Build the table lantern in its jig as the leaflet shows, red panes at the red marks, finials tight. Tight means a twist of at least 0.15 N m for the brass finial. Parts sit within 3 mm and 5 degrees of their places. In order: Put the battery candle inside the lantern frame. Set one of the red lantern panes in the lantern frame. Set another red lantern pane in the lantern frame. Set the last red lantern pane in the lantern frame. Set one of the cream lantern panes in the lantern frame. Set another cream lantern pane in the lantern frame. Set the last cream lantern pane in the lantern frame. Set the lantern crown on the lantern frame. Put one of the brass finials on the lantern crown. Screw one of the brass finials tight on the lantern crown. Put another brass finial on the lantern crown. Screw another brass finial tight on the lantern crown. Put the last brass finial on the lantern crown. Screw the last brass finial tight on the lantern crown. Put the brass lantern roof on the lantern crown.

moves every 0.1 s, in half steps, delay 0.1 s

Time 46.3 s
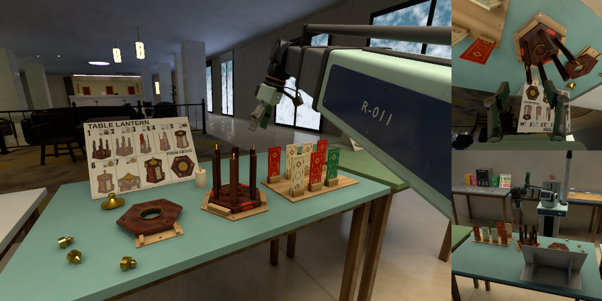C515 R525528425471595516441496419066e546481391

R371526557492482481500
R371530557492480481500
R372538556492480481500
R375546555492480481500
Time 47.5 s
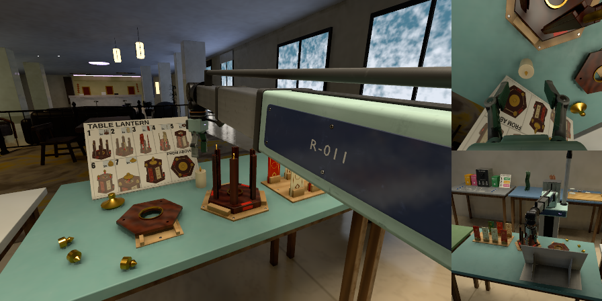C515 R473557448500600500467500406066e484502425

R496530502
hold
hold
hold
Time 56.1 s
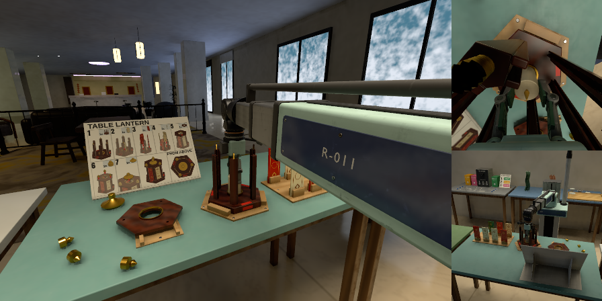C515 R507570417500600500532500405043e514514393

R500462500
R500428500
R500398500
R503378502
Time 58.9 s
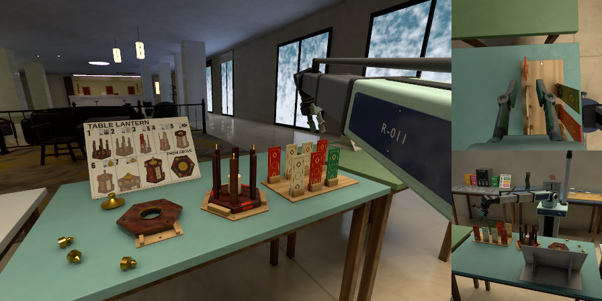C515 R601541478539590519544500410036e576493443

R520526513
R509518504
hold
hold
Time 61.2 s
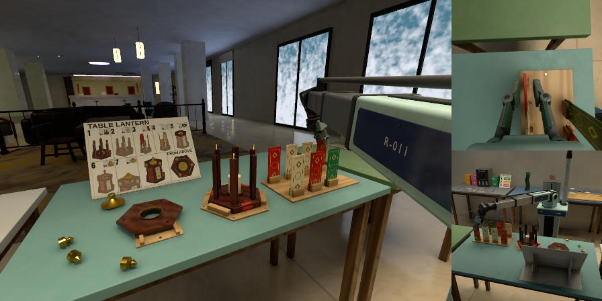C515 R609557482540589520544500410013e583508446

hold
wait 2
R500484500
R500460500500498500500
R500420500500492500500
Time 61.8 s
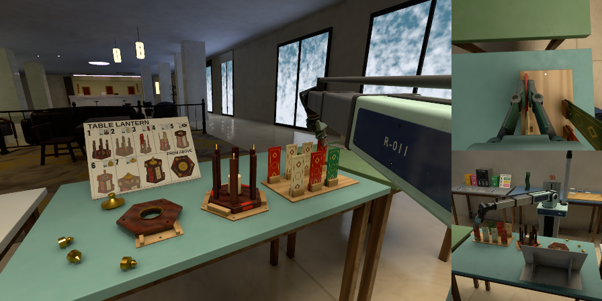C515 R609556482540589520544500410003e583507446

R499390502500482500500
R499372502500470500500
R499372502500460500500
R498376499501454498500
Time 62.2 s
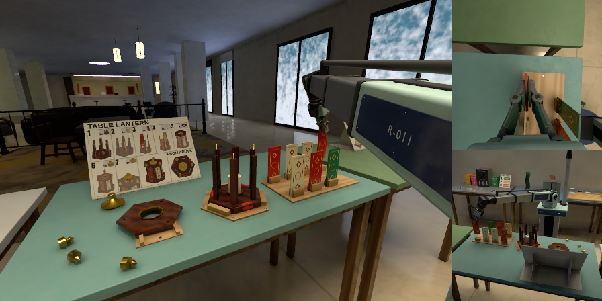C515 R609539482538589524554500416003e583494444

R494384498501450498500
R483396492500448500500
R470408487500448500500
R456426479500448500500
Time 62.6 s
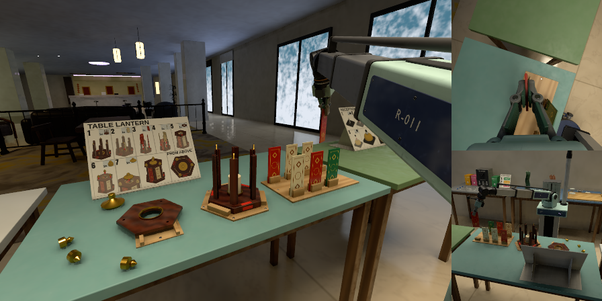C515 R608520481530589534575500434003e586477439

R445438470500450500500
R432452463500450500500
R423462459500450500500
R412472453502448501500
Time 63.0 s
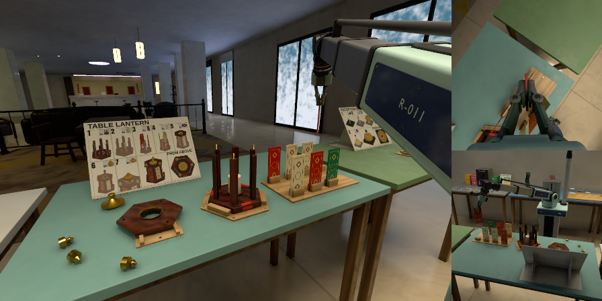C515 R598510477519589541591499459003e584467431

R406480448502448501500
R401488445500448500500
R397492444500448500500
R394494441500448500500
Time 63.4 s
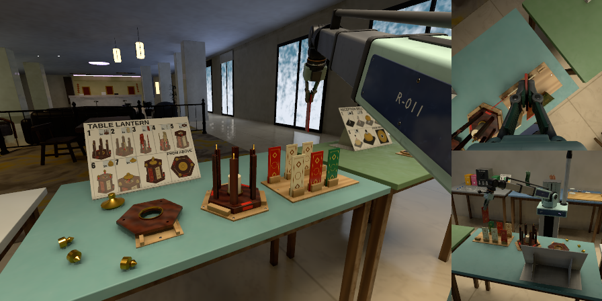C515 R583507468506589545599500487003e577464420

R392496440499450502500
R392496440499450502500
R392494440499448502500
R394494441500448500500
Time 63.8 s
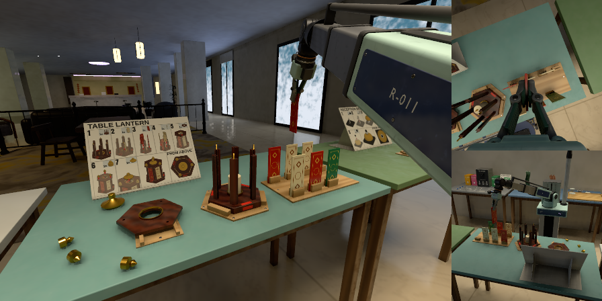C515 R565506458493589545599500516003e568464411

R394494441500448500500
R392496440500450500500
R392496440499448502500
R393496439499448502500
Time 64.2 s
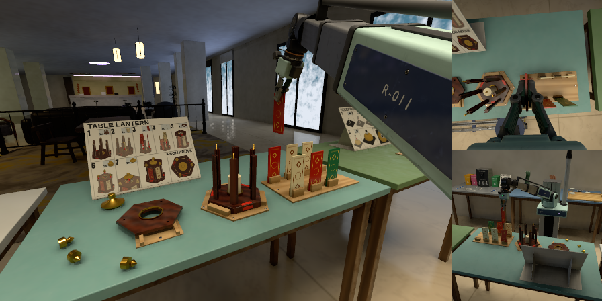C515 R547505449481589541590499544003e559463403

R393494439499448502500
R393494439500450500500
R395494440500450500500
R403496443500452500500
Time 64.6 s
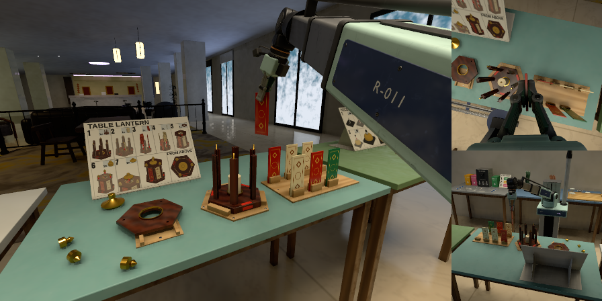C515 R530504439470589533573500568003e549463397

R414500452499458502500
R440512467499470502500
R469526481
R488534493
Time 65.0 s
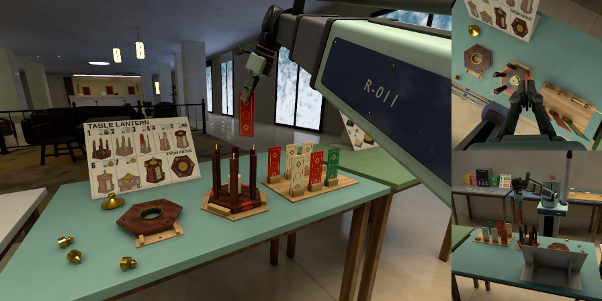C515 R517505431463589526557500582003e541463394

R497532498
R498522499
hold
hold
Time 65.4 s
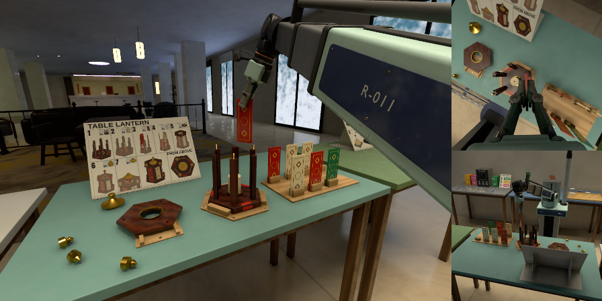C515 R516509431462589525555500583003e540467393

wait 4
R500502500
R500506500
R500510500
R499512502
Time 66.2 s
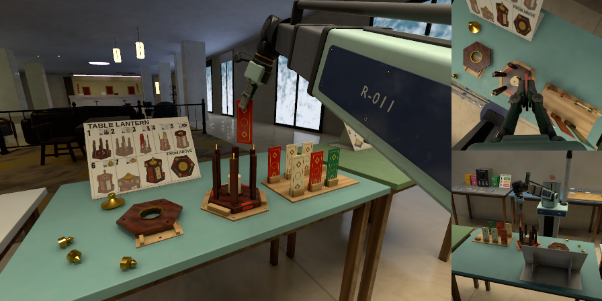C515 R516510431462589525555500583003e540468393

R499514502
R499514502
R502514501
R502514501
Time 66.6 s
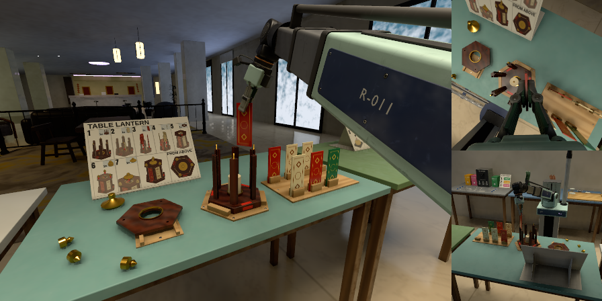C515 R516512431462589525555500583003e540470393

R500514500
R500514500
R500510500
R500506500
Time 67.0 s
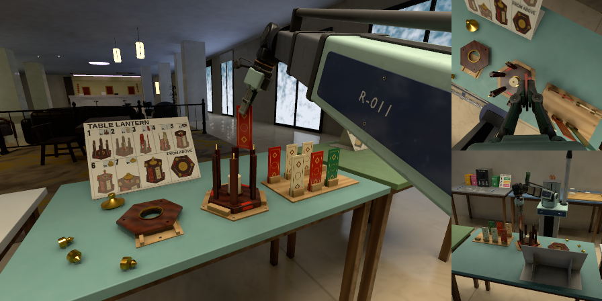C515 R516515431462589525555500583003e540472393

hold
hold
hold
R500514500
R500534500
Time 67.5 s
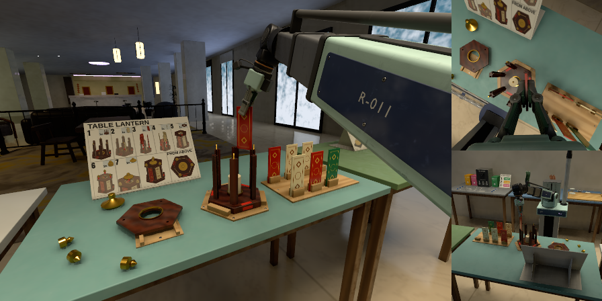C515 R516515431462589525556500583003e540473393

R500566500
R500592500
R500614500
R500620500
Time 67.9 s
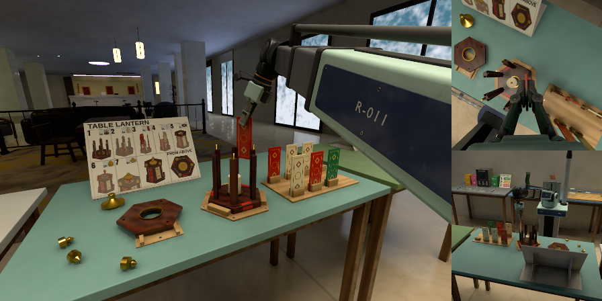C515 R516527431462589525555500583003e540481393

R501612498
R501598498
R501574498
R500556500
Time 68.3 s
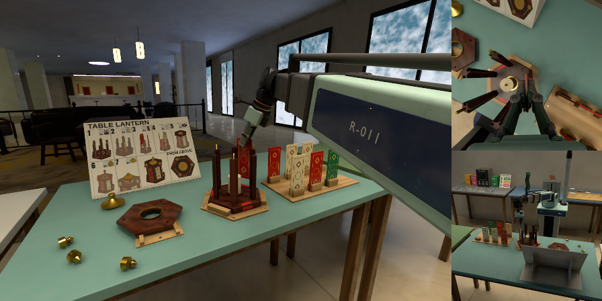C515 R516545431462589525555500583003e540497392

R500538500
R500526500
R500516500
hold
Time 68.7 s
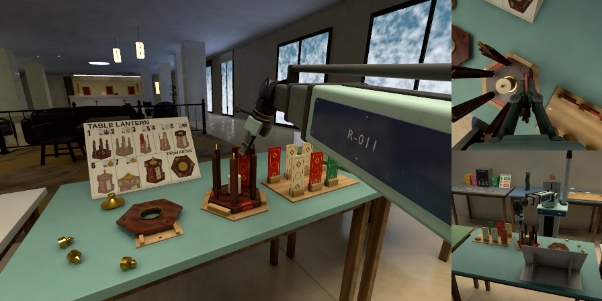C515 R516551431462589525555500583003e540503392

hold
hold
R500500500500500500516
hold
R500498500
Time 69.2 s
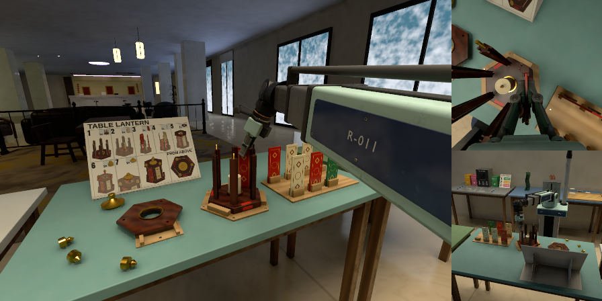C515 R516552431462589525555500583004e540504392

hold
R501496498
R505482496
R509462494500502500500
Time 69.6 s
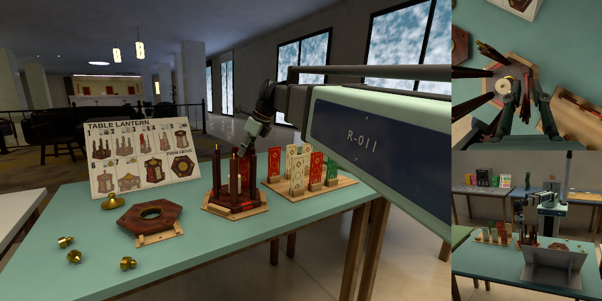C515 R516551431462589525555500583022e540504392

R518436493500510500500
R523420493500520500514
R528420496500534500500
R530432497498542499500
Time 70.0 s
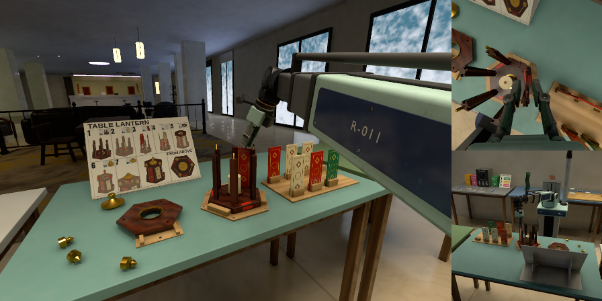C515 R519541430464589528561500579022e541497390

R534452501498548499500
R539468502498550499500
R543482503500552500500
R548490504500552500500
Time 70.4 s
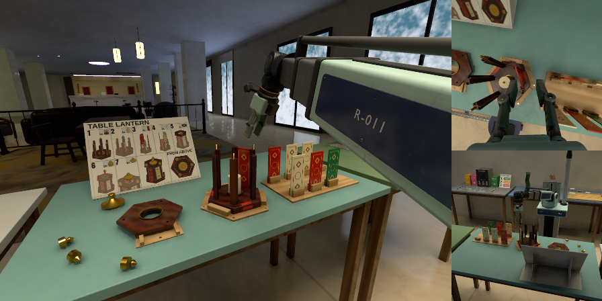C515 R524533430473590535580500560036e542489386

R550494503500552500500
R553498503498550499500
R553500503498550499500
R555502504498550499500
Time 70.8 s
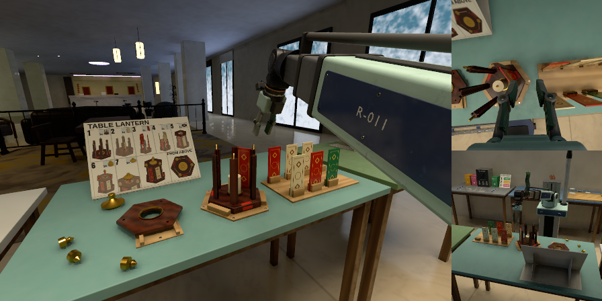C515 R533532430485590541594501534036e543487383

R556504503498552499500
R556506503498552499500
R556508503500552500500
R556508503500552500500
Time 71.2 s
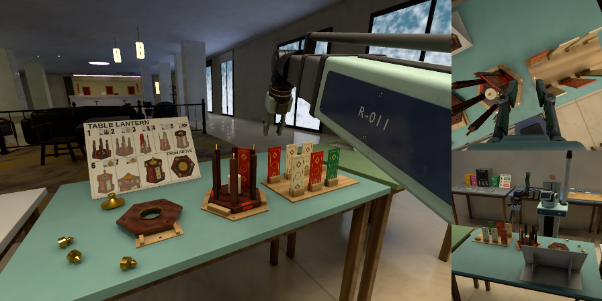C515 R542533431497590543600500506036e545488382

R557508501498552499500
R559510502498550499500
R559510502498550499500
R559510502498550499500
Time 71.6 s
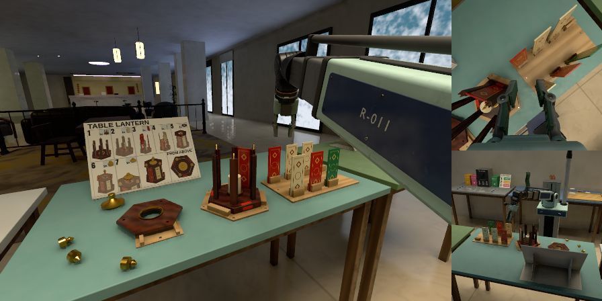C515 R551534431509591541597500477036e547489383

R557510501500552500500
R557510501500552500500
R557512501500552500500
R559512502498552499500
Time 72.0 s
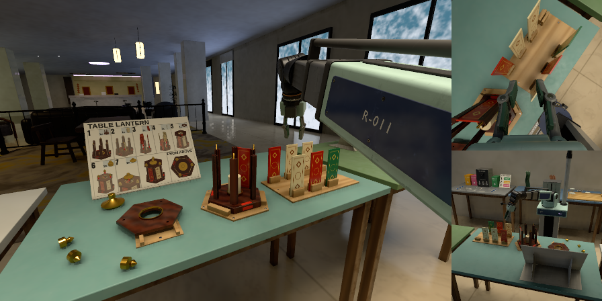C515 R561536431521591536586500449036e550490386

R560512501497552500500
R559514502499550502500
R558516499499550502500
R557518501500550500500
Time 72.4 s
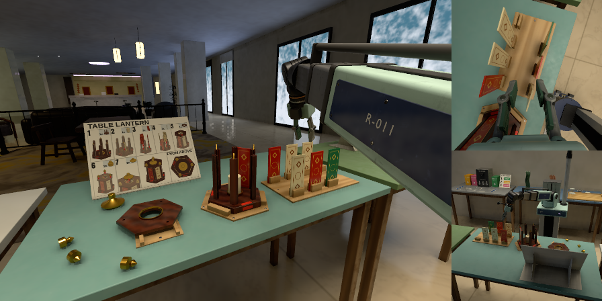C515 R571538432530591528568500427036e553491391

R554522501498546499500
R548526504500538500500
R533530503500526500500
R519530502
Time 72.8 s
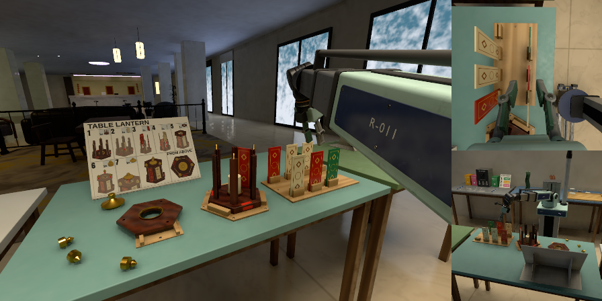C515 R579542432536591520548500412036e558494396

hold
hold
hold
R500502500
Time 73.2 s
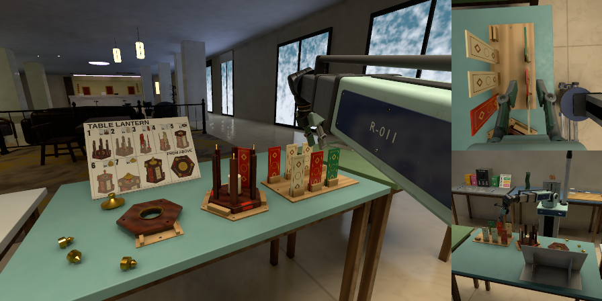C515 R581545432536591518544500410036e559497397

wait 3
R502512501
R506526502
R509542502
R510548503
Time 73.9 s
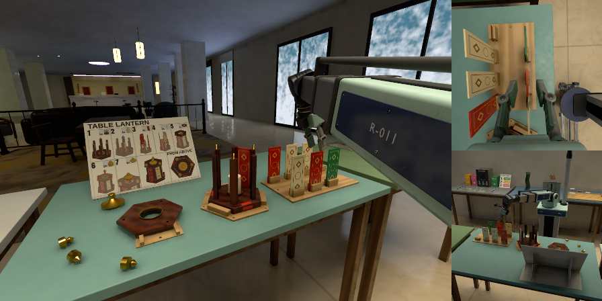C515 R581547432536591518544500410036e559499397

R509546504
R508540503
R505528504
R503518502
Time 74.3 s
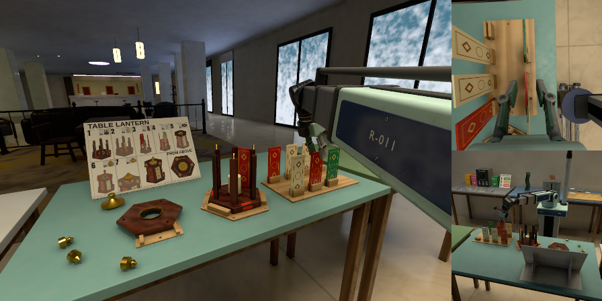C515 R583555433537591518544500410036e561505398

hold
hold
hold
R500500500500500500464
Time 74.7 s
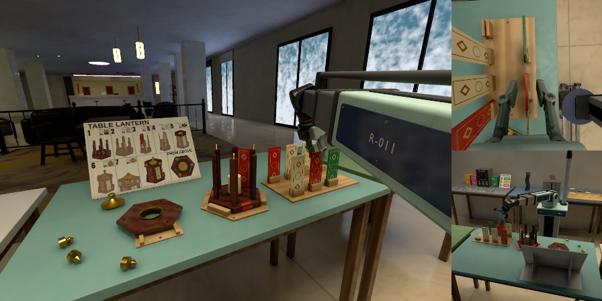C515 R583557433536591518544500410036e561507398

R500502500
hold
hold
hold
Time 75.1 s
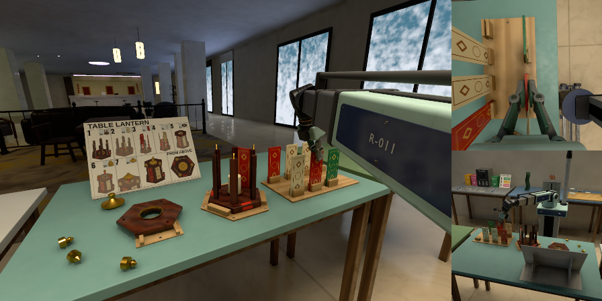C515 R583557433537591518544500410003e561507398

hold
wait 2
R500484500
R498462499
R496426492500496500500
